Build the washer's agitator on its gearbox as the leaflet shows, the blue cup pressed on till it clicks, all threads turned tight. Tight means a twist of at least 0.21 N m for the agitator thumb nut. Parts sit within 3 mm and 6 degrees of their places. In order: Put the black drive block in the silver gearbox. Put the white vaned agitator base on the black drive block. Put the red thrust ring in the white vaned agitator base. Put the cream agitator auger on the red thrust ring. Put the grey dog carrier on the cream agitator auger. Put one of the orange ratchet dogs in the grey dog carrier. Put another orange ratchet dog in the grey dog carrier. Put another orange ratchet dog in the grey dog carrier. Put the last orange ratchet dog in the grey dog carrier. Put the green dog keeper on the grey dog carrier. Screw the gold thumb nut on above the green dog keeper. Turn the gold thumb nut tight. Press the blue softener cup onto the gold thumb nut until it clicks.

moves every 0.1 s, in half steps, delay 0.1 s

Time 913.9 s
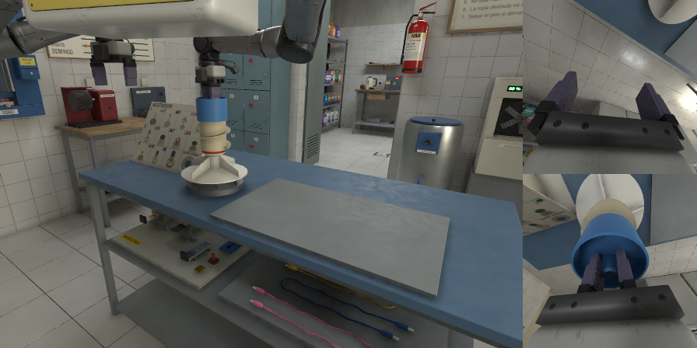C520 R459526505500600500578500438023e525480457 L397511470500600500596500472094e327489434

R502524498
R502526498
R502530498
R502532498
hold
R502532498
hold
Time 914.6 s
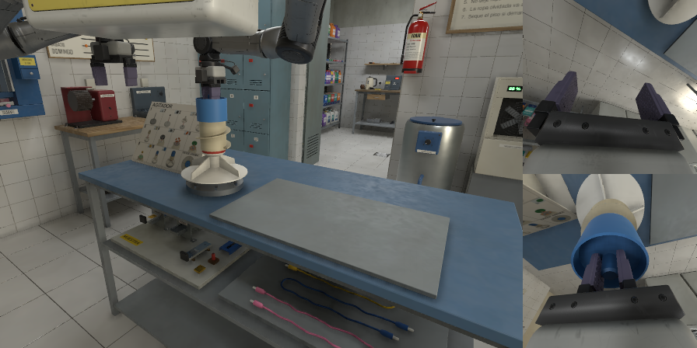C520 R459526506500600500578500438023e525481457 L397511470500600500596500472094e327489434

hold
R502524498
R502516498
R502508498
R500502498500500500517
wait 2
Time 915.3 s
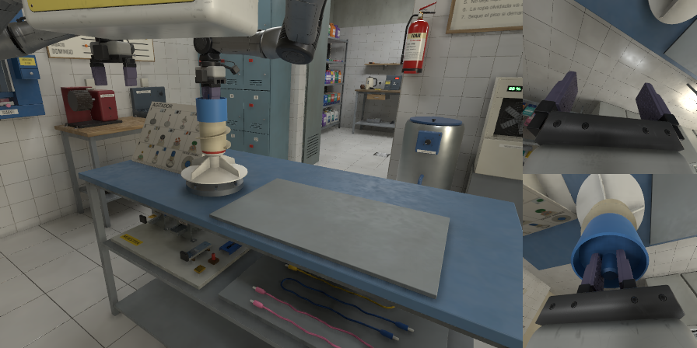C520 R459526505500600500578500438023e525481457 L397511470500600500596500472094e327489434

hold
R500500500
hold
R502496502
R500484500
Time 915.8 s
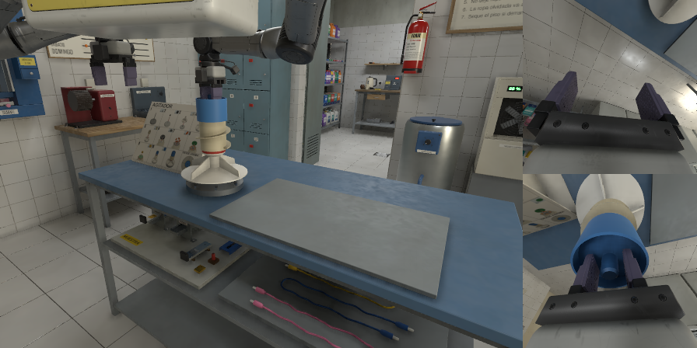C520 R459526505500600500578500438040e525481457 L397511470500600500596500472094e327489434

R502468500
R506452497
R513446493e522470508
R530460486e537480503
R545478479
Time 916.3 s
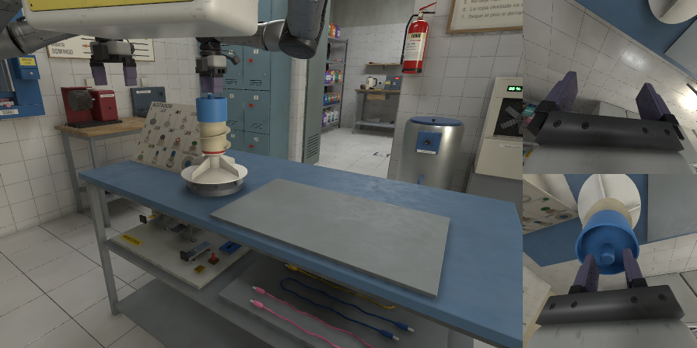C520 R461515504500600501578501438040e530476458 L397511470500600500596500472094e327489434

R554490473
R558492471
R571494464
R582494458
R586496457
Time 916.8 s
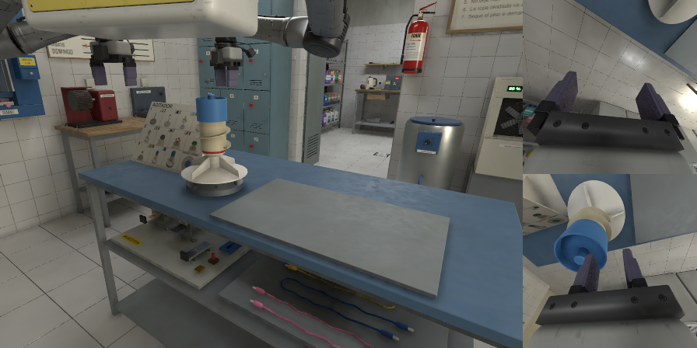C520 R477512496500600501578501438040e549478453 L396511470500600500596500472094e327489434

R580494460e581498464
R561496470
R541496482
R519500490
hold
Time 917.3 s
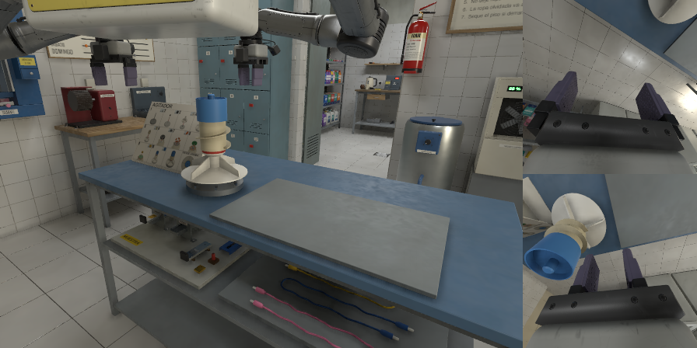C520 R494511488500600501578501438040e563478446 L397511470500600500596500472094e327489434

hold
hold
hold
hold
hold
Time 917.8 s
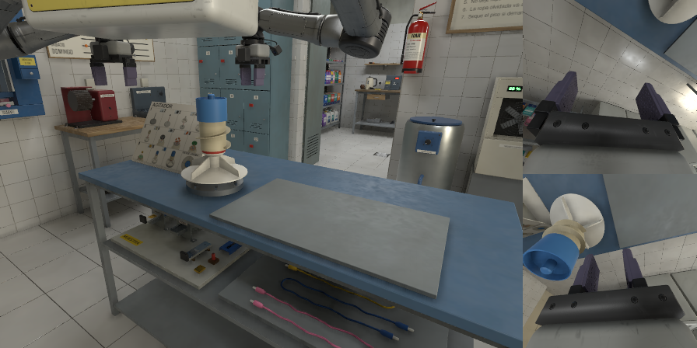C520 R494511488500600500578500438040e563478446 L397511470500600500596500472094e327489434

hold
hold
hold
hold
hold
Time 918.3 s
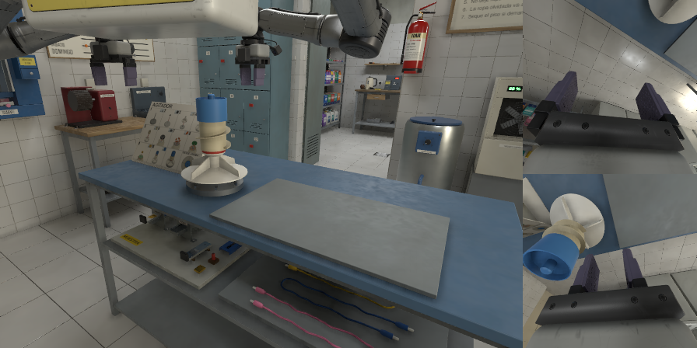C520 R494511488500600500578500438040e563478446 L397511470500600500596500472094e327489434

done
